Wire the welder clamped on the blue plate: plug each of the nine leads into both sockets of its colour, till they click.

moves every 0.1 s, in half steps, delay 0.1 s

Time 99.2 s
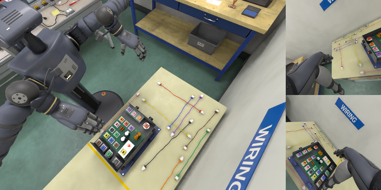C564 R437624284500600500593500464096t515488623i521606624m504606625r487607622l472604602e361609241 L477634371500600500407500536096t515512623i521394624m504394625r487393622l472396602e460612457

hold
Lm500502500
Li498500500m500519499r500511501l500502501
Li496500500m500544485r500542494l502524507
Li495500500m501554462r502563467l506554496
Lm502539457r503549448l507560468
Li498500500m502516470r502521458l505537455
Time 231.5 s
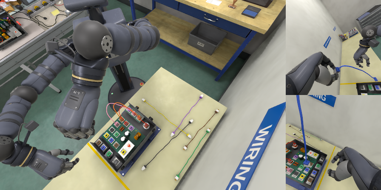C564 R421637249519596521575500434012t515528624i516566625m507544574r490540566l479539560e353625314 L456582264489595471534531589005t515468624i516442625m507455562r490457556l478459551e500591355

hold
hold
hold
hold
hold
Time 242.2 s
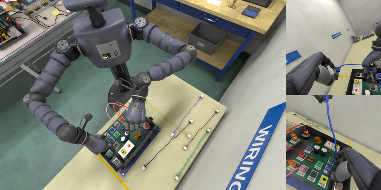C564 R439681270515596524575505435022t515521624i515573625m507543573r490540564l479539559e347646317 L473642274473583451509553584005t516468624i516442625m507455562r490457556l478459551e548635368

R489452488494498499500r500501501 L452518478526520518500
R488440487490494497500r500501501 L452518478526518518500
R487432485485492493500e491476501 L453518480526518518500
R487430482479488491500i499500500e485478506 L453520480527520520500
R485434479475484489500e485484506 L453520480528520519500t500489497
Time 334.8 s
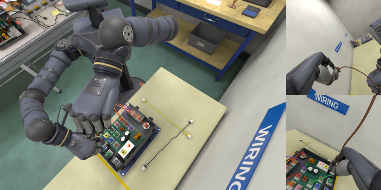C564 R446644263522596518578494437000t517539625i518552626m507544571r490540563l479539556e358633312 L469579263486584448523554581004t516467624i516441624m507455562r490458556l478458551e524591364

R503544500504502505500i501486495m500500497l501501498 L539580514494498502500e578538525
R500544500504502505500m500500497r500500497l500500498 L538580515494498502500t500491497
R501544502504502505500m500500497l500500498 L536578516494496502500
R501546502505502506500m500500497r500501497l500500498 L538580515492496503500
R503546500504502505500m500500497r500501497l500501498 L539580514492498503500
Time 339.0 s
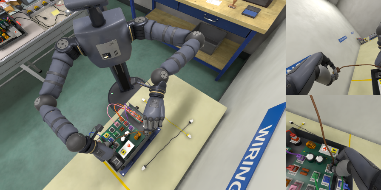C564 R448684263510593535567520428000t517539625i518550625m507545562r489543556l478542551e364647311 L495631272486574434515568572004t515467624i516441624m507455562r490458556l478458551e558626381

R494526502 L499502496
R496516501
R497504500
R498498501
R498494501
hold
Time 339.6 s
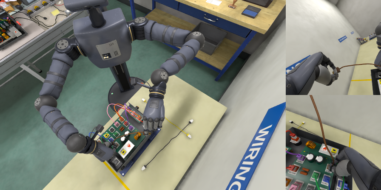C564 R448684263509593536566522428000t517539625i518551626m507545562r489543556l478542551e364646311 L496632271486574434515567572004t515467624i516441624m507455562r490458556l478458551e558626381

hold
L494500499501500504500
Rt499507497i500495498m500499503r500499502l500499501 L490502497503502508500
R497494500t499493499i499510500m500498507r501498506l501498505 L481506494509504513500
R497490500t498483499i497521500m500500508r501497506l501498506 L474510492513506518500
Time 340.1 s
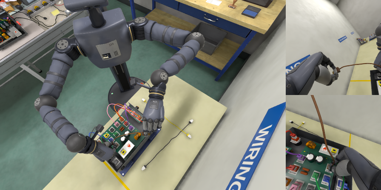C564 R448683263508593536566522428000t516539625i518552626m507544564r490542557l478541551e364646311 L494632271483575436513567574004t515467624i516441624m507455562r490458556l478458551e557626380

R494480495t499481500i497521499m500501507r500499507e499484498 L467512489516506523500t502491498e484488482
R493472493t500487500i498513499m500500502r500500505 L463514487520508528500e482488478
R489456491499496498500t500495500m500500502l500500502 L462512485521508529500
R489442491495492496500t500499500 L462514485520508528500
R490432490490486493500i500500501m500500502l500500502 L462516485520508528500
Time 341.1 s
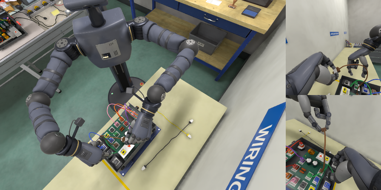C564 R444655258513597521582501443023t515520624i515573625m507544574r490540566l478540559e363635311 L472640264437572469498538592004t516467624i516441624m507455562r490458556l478458551e547628366

R499458481478472484500 L461516484520508528500
R499470478478474484500 L462518485520508528500
R497476475479474485500 L461518486519508530500
R498478474478474486500 L461518486519508530500
R500480476478474486500 L461520486520508528500
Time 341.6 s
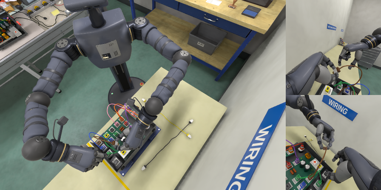C564 R444645252524597506592480467023t515520624i515573625m507544574r490540566l478540559e365635310 L461644261418556487498519598004t516467624i516441624m507455562r490458556l478458551e538639359

R498482477479474485500 L462520485519508526500
R497486482483480487500 L463518487518508524500
R498490487487486492500 L469514491515506521500
R500492493492492496500 L478510494511504515500e477514489
R500494497496496498500 L488506497507502510500
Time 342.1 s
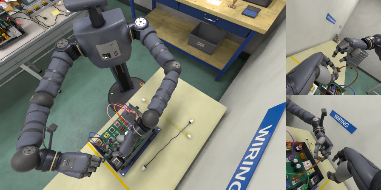C564 R444641246533594497594466489023t515520624i515573625m507544574r490540566l478540559e369635309 L451648258407537501502503600004t516467624i516441624m507455562r490458556l478458551e529647354

hold
hold
hold
R501502512503498500500t500505500i500496500
R503502525503494500500
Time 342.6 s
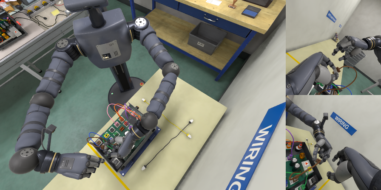C564 R444641247534594497594466491022t515521624i515572625m507544574r490540566l478540559e369635309 L450649258406534502503501600004t516467624i516441624m507455562r490458556l478458551e528648353

R505504541503492500500t500505500i500496500
R507506551503490500500t500504500i500496500
R506506545503492500500t500504500i500496500 Lt500491497i502510497
R504506529t500504500i500495500e481506504
R502502513t500504500i500495500
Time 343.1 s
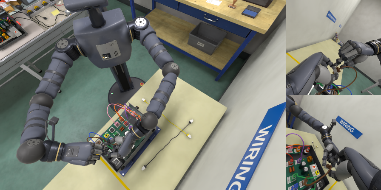C564 R446642257534594501594466496011t515529624i515565625m507544574r490540566l478540559e363639311 L450649258406534502503501600004t515468624i516441625m507455562r490458556l478458551e528648353

R502500506t500504500i500495500
Rt500504500i501495500
Rt500504500i501495500
Rt500505500i501495500
Rt499505500i500495500
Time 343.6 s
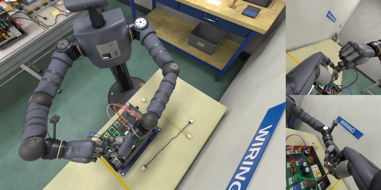C564 R446642258534594501594466496002t515534625i516557626m507544574r490540566l478540559e363639311 L450649258406534502503501600004t515468624i516441625m507455562r490458556l478458551e528648353

Rt499499500i500495500
Ri501495500
Rt500501499
Rt501508498i501495498
Rt501512497i501493497m500500498r500500497l501500498 Lt502493498i501507498
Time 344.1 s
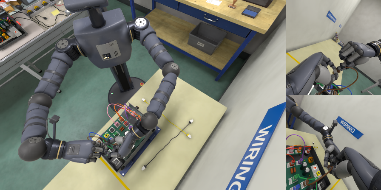C564 R446642258534594501594466496000t515535624i517552626m507544574r490540566l478540559e363639311 L450649258406534502503501600004t515468624i516441625m507455562r490458556l478458551e528648353

Rt501512497i501493497m500500497 Lt500498499i500502499
Rt501511497i501491496m500500497r500500497l501500497 Lt500501500i500499500
Rt501511497i501489496m500500497r500500497 Lt500502500i500498500
Rt501511496m500500497r500500497l500500498 Lt500503500i500497500
Rm500500497r500500497l500500498 Lt500504500i500496500
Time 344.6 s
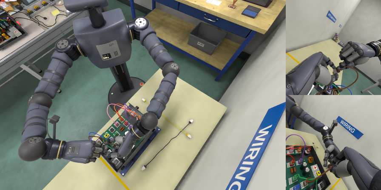C564 R446642258534594501594466496000t515539624i516553626m507544569r490540561l479540556e363639311 L450649258406534502503501600008t514470624i516439625m507455562r490458556l478458551e528648353

Ri502488495m500500497r500500497l500500498 Lt500512500i499487500m500501505r500500503l500502504
Rm500500497l500501498 Lt500514501i499484501m500501506r500501504l500501503
Rm500500497r500501498l500501498 Lm500500507r500502507l501502505
Rm500500497l500501498 Lm500500506r500501504l501500503
Rm500501498r499501498 Lt501502500i500498500m499500505r500499503l500500503
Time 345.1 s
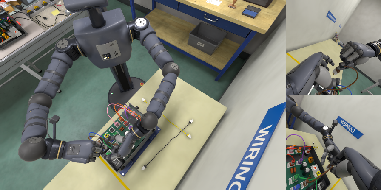C564 R446642258534594501594466496000t515539624i516553625m507544564r491541558l479541552e363639311 L450649258406534502503501600031t514485625i515422626m507456571r490459562l478460556e528648353

Rr499501499l500501499 Lr500500502l500500502
Rl500501499 Lm500500502r500500502
Rm500500499r500502499 Ll501500501
Lr500501501l501500501
R498500501 Lr500501501
L504498499r500501501l500501501
R496498501 L514494502
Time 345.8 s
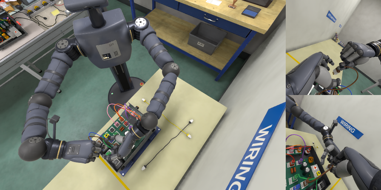C564 R446643258534594501594466496000t515539624i516553625m507545562r490543556l478542551e363639311 L450649258406534502503501600032t515486625i515421626m506456574r490460566l479461559e528648353

R493498500 L525490504
R490498500 L534484510498502497500
R488500501 L543480516498504494500
R488502501 L545478524497506492500
R485504503501502502500 L543480528496508488500
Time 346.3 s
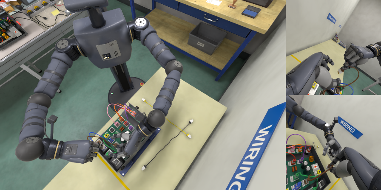C564 R443642258534594501594466496000t515539624i516553625m507545562r490543556l478542551e361640311 L460645261408538504505502600032t515486625i515421626m506456574r490460566l478461559e534646357

R477508506502508503500 L533484533493510483500
R467508509502512506500 L523488532491512477500e525470514
R458510513502514506500 L512494533490514473500
R452510515501518509500 L505496534488516469500
R449512515503520510500 L502500533488516469500
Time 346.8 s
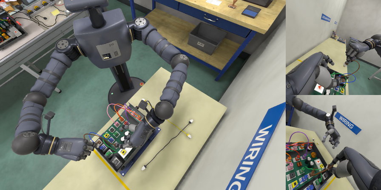C564 R433645261528596499595472485000t515539624i516553625m507545562r490543556l478542551e350641315 L466643270419558510518508598032t515486625i515421626m506456574r490460566l478461559e540639360

R451512513504520509500 L503502532488516469500
R457516512504518509500 L505502534488516469500
R464518509503518510500 L502500533488516469500
R476524508503520510500 L502500533489516468500
R486530505504520509500 L503502535489518468500
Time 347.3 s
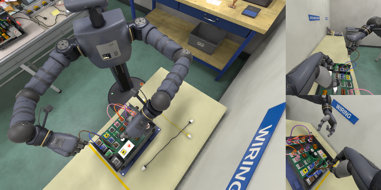C564 R422650264519598497592481466000t515539624i516553625m507545562r490543556l478542551e339642320 L467644280441580512535511593032t515486625i515421626m506456574r490460566l478461559e543632362

R494534502504518509500 L503502535488518469500
R498536501503518510500e487500509 L502502533488516469500
R498536501503520510500e492498506 L500502534488516469500
R498536501501520509500e494502505 L501500536488516469500
R498536501503518508500e497504502 L501504536489516468500
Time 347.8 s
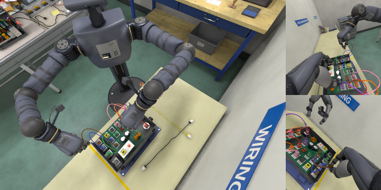C564 R421660264510599498586490449000t515539624i516553625m507545562r490543556l478542551e337642322 L469645289469595509552509585032t515486625i515421626m506456574r490460566l478461559e545625365

R498536501504518509500 L500502534489516468500
R500536500503518510500 L502502533489516471500
R501536502501518509500 L501504532490516473500
R504536505503514508500 L502502526491512477500
R506534508502510506500 L501502519493508483500
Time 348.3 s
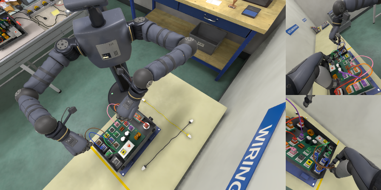C564 R421670264502600500577499436000t515539624i516553625m507545562r490543556l478542551e337644322 L470646297496600502565502576032t515486625i515421626m506456574r490460566l478461559e545619367

R508528511500506503500 L500502510
R509522513 L501500504500502497500
R507514510
R506508505
L498500501
